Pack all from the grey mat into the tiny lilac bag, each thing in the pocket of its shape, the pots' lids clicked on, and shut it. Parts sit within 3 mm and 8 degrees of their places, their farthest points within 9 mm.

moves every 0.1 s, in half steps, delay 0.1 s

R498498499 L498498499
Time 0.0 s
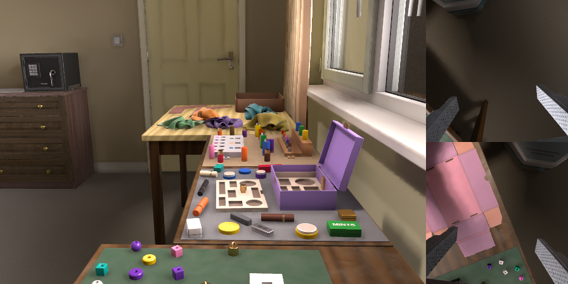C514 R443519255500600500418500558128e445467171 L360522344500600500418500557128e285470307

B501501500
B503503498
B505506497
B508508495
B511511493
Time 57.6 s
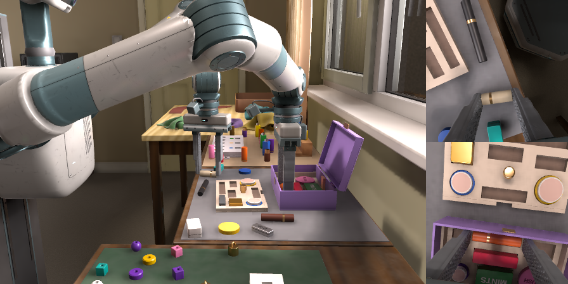C514 R547587469500600500506500600084e504494400 L500589510500600500405500531049e487473579

R497438497500500500491 L512462463500538500500
R493444483500502500500e485472486 L515472452500542500500
R488464460500504500469e481476466 L515484447500544500500
R475482426500506500500e476482434 L517494445499546498500e528510454
R467494397501506502473e470490407 L519496444499546498500
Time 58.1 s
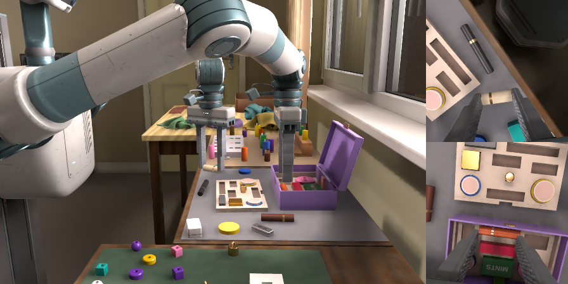C514 R546577467500600500507500600051e501489398 L502583502499600500416500555049e489473575

R460496381500506500500e461492391 L519498444499546498500
R457500373500506500500e455496386 L519498444500546500500
R461502384500506500500e454498397 L517498445500546500500
R466504402 L517498445500546500500
R477520432501504502500 L517498447499544498500
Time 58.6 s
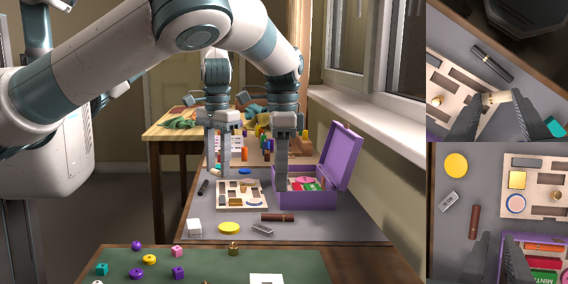C514 R538577441501600500512500599024e490486371 L507583489500600500443500582049e496477563

R486538462 L519500446499544498500
R494546487 L519500446499544498500
R498540499498500501500 L519500446500546500500
R499524502 L517500447500546500500
L516504449500546500500
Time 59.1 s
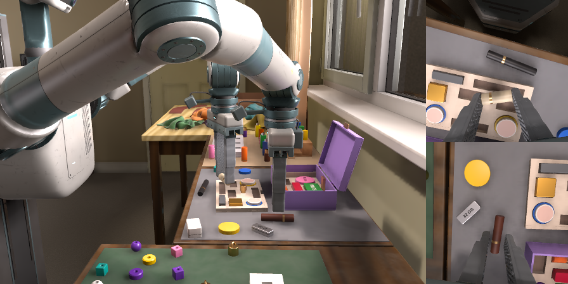C514 R536585434500600500513500599024e490491367 L511583477500600500474500596049e501482554

L514510456498542499500e519528461
R498498501 L510516465498538499500
L506514479498528499500
L502508491500516500500
hold
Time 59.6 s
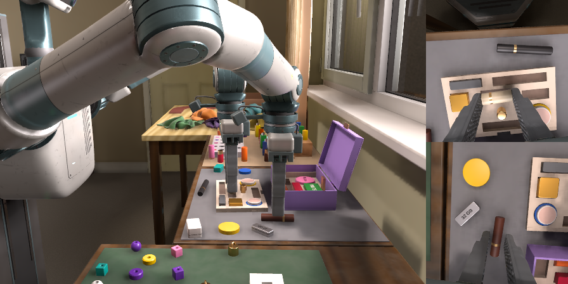C514 R536586434500600500513500599024e490491367 L514585469500600500501500600049e504486548

hold
L498498501
hold
hold
hold
R499498502 L499498502
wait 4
R498500501
R498504501 L498500501
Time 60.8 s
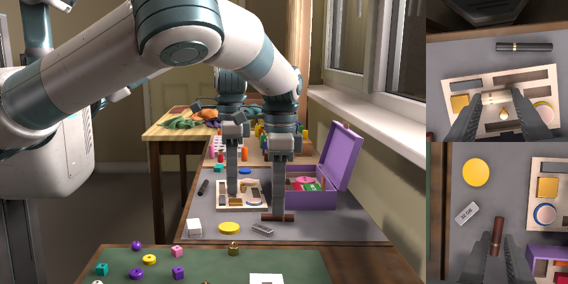C514 R536586434500600500513500599024e490491367 L514586469500600500503500600049e504487548

R498508501 L498504501
R498510501 L498506501
R498512501 L499508502
R499512502 L499508502
R499512502 L499508502
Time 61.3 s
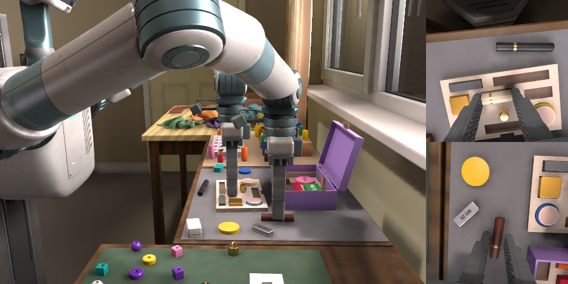C514 R536588434500600500513500599024e491492367 L514587469500600500503500600049e505488548

R499508502 L498506501
R498504501
hold
hold
hold
R498498501500500500476 L499498502500500500510
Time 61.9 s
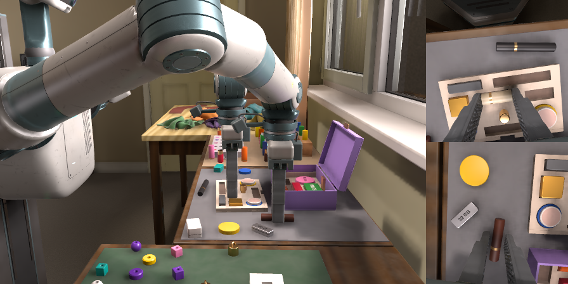C514 R536590434500600500513500599024e491493367 L514588469500600500503500600049e505488547

L499498502500500500506
hold
R499498502
R497492505500496500500e502494508 L498492501
R497476509500484500500 L498478501
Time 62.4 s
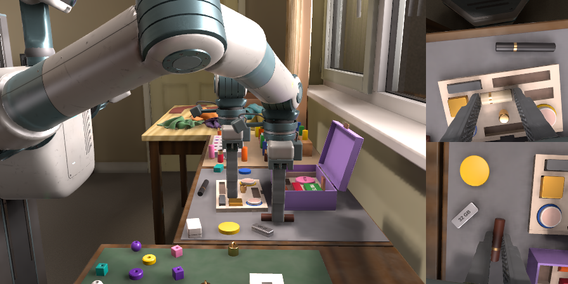C514 R536590434500600500513500599015e491493367 L514588469500600500503500600055e505488547

R496456516499472498500 L499466502
R493432525499462498500 L500464508500496500500
R491424534500456500500 L504470526500490500500
R491436538500452500500 L513482557500482500500
R491460540498450501500e508490527 L521492590500476500495e481494581
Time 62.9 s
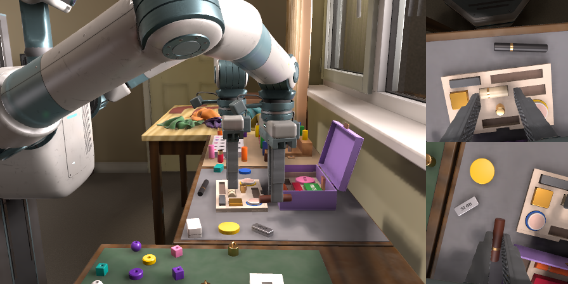C514 R535579438500600500489500599015e490489369 L514582471500600500499500600055e504485549

R491480540498450501500e513498529 L528496615500474500500e476498601
R490492543500452500500e517504528 L530498627500472500490e470502609
R489496541500452500500e518510526 L532498632500472500500e467508612
R489500541500452500500e518512526 L532506632500472500500e464514609
R491498538500452500500e518512526 L533518630500472500500
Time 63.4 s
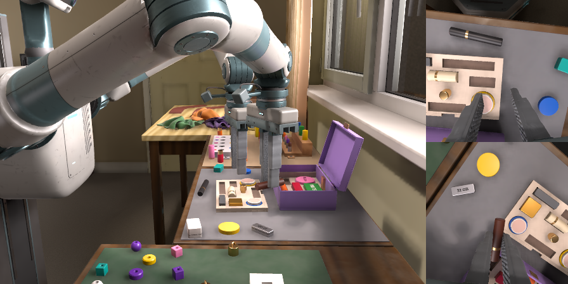C514 R534575447500600500454500589015e492488374 L521582496500600500480500598045e498485570

R491498538500452500500e518512526 L530530620502472499500
R491498538500452500500e516510526 L523532596502474499500
R491500540500452500500 L513526565502480499500
R491498538502452499500 L508512533502488499500
R489498539502452499500
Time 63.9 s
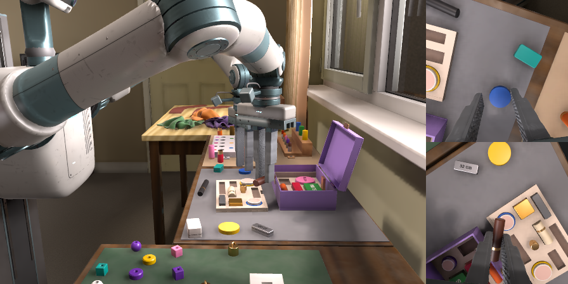C514 R532575455500600499426500567015e496489380 L527588518500600499462500592045e492489589

R491498538502452499500
R491502538500452500500 L498498499
R491512538500450500500e519516534
R491526538500450500500
R491546538500452500500
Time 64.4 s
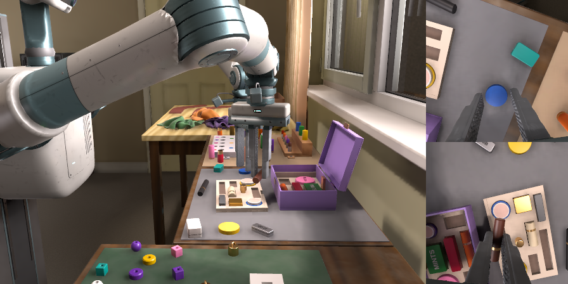C514 R530576464500600500407500536015e499492386 L527588519500600500461500592045e491489589

R490554535500454500500
R492548528500458500500
R493532519502464499500
hold
R497504503
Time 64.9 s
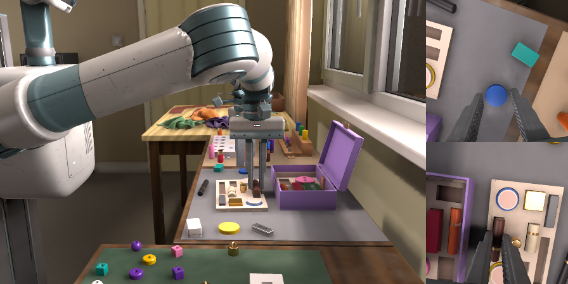C514 R529586470500600500400500505015e504499391 L527588519500600500461500592045e491489589

hold
R498498501500500500500
hold
R499498498
hold
L499498498
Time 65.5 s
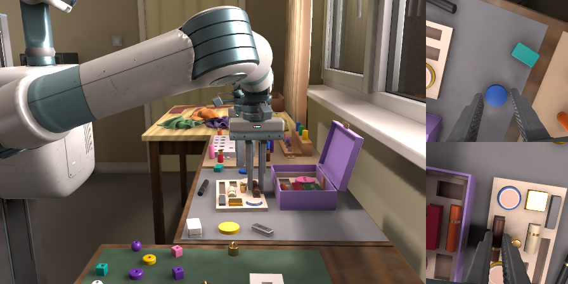C514 R529586471500600500400500503015e504500391 L527588518500600500461500592045e491489589

hold
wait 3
R498500499 L498502499
L498506499
R499502498 L498510499
R499502498 L499510498
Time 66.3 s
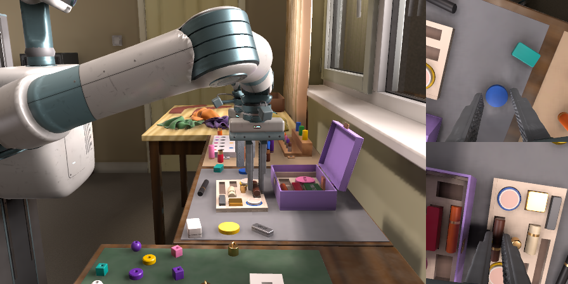C514 R529586471500600500400500503015e504500391 L527589518500600500461500592045e492490589

R499506498 L499508498
R498510499 L499506498
L498504499
R498504501
hold
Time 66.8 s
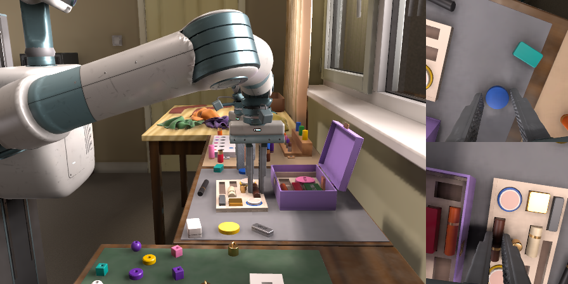C514 R529588470500600500400500503015e504501391 L527591518500600500461500592045e492491589

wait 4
R498498499
hold
R499500496
hold
hold
R498498499
R498498501500500500510 L498498501500500500485
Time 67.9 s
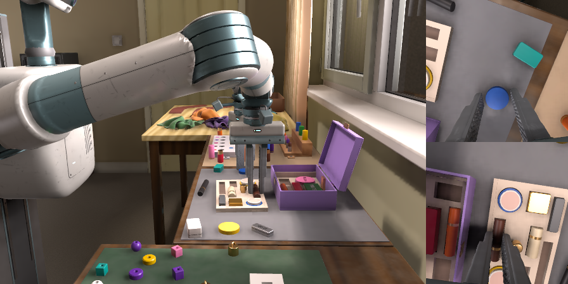C514 R529588470500600500400500503015e504502391 L527591518500600500461500592045e492491589

R498498501500500500506
hold
R498498499
hold
R498486499e497488503
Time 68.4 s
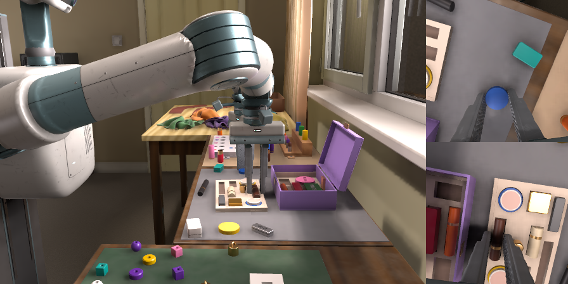C514 R529588470500600500400500503021e504502391 L527591518500600500461500592036e492491589

R498470499 L499498498
R498460499 L498488488
R497462497 L498474471
R486474481500498500500 L499456440
R466486458500494500505 L498444411
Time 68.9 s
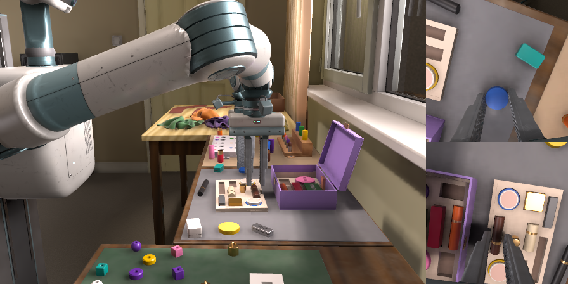C514 R529583470500600500400500503021e503498391 L527588516500600500461500592036e493490588

R446494431500492500500 L497450386e530468405
R427498409500490500503 L495466374e535476393
R418498395500490500500 L497484371499500498500e537486387
R413498391500490500506 L497496371e537498387
R413498391498492501500 L497500373e532504386
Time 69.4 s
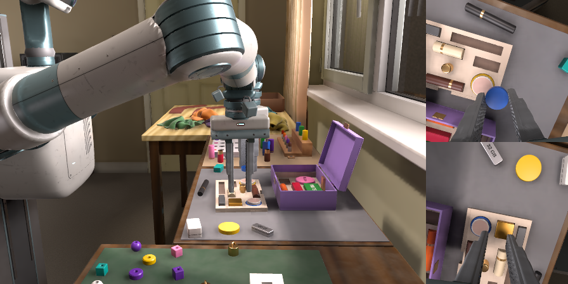C514 R516582454501600500400501497036e497496376 L527581491500600501461499592036e498484569

R411498393498492501500 L495498374e528508385
R411502393499492502500 L495498374e523510384
R414504394501490502500 L495498374e518514386
R425510410499490502500 L497508386e514520395
R441516430499492502500 L499520406e513526412
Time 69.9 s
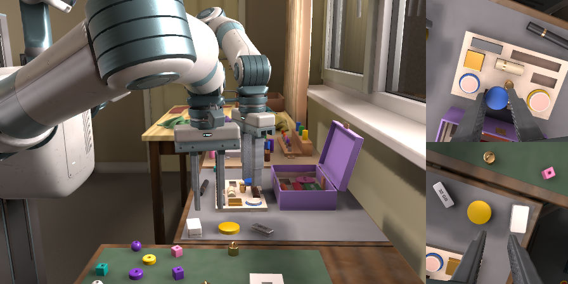C514 R498582431501600501401501490035e482497351 L526581464500600501461499592036e504485543

R464514459498494501500 L499526440e511526440
R482508482 L500526471e509520468
L499516490
hold
hold
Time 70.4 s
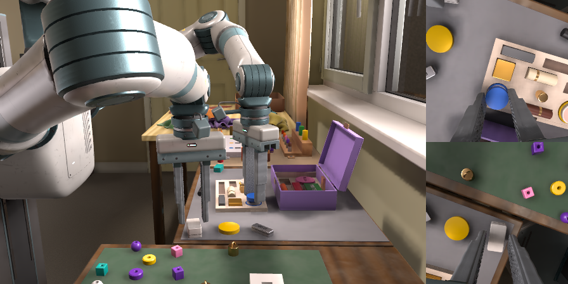C514 R492585423500600500401500487035e474500342 L526586453500600500461500592036e506489531

hold
hold
hold
L499498504
R499498504
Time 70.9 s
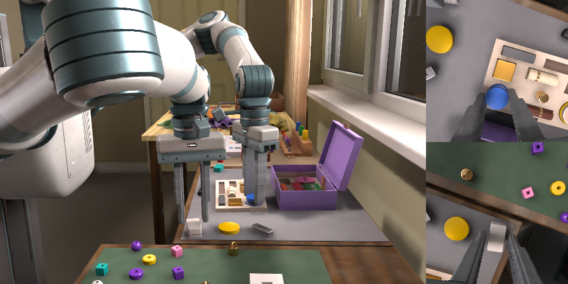C514 R492585423500600500401500487035e474500342 L526586453500600500461500592036e506489531

L499498504
hold
hold
hold
hold
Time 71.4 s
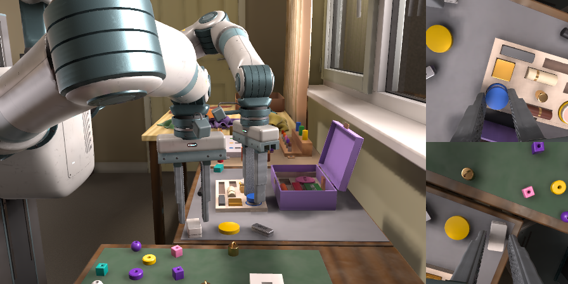C514 R492585424500600500401500487035e475500343 L526586454500600500461500592036e506489531

hold
hold
hold
hold
hold
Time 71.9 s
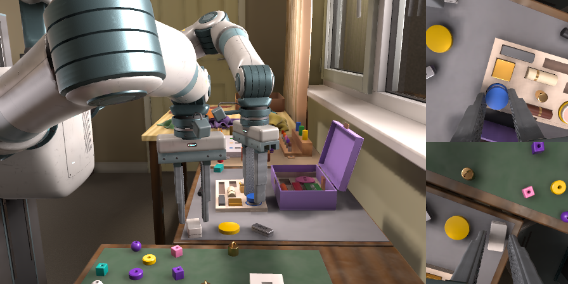C514 R492585424500600500401500487035e475500343 L526586454500600500461500592036e506489531

hold
hold
hold
L497500503
L495500504
